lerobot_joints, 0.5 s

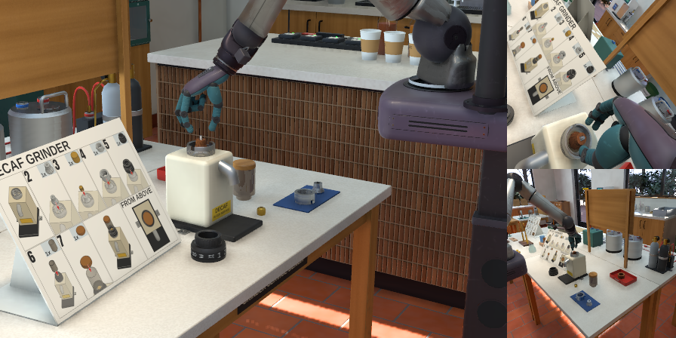R joints -39 53 -51 107 -75 -47 74, 567 75 234, -1 -1 -100, 86 51 -1, 34, tips 15 22 124, 24 71 125, 6 71 125, -10 40 66, -21 39 59. Torso joints 846. Base. Camera -216 1616 675, 37 -88 -30, -92 -39 1
{"j1.pos": -39.0, "j2.pos": 52.6, "j3.pos": -50.6, "j4.pos": 106.9, "j5.pos": -75.3, "j6.pos": -47.3, "j7.pos": 74.4, "grip.pos": 35, "thumb_x.pos": 14.6, "thumb_y.pos": 22.2, "thumb_z.pos": 124.2, "index_x.pos": 23.9, "index_y.pos": 71.3, "index_z.pos": 125.5, "middle_x.pos": 5.9, "middle_y.pos": 70.9, "middle_z.pos": 125.0, "ring_x.pos": -9.6, "ring_y.pos": 40.4, "ring_z.pos": 65.9, "little_x.pos": -21.4, "little_y.pos": 38.9, "little_z.pos": 59.5, "t1.pos": 846.0, "forward.pos": 0.0, "left.pos": 0.0, "turn_left.pos": 0.0}

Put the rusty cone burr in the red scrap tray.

{"j1.pos": -38.3, "j2.pos": 54.2, "j3.pos": -49.5, "j4.pos": 106.8, "j5.pos": -72.8, "j6.pos": -47.3, "j7.pos": 72.3, "grip.pos": 26, "thumb_x.pos": 15.6, "thumb_y.pos": 27.2, "thumb_z.pos": 123.7, "index_x.pos": 23.4, "index_y.pos": 68.3, "index_z.pos": 125.0, "middle_x.pos": 5.9, "middle_y.pos": 68.9, "middle_z.pos": 124.5, "ring_x.pos": -9.6, "ring_y.pos": 40.4, "ring_z.pos": 65.0, "little_x.pos": -21.3, "little_y.pos": 38.9, "little_z.pos": 58.5, "t1.pos": 845.9, "forward.pos": -0.1, "left.pos": 0.0, "turn_left.pos": 0.0}
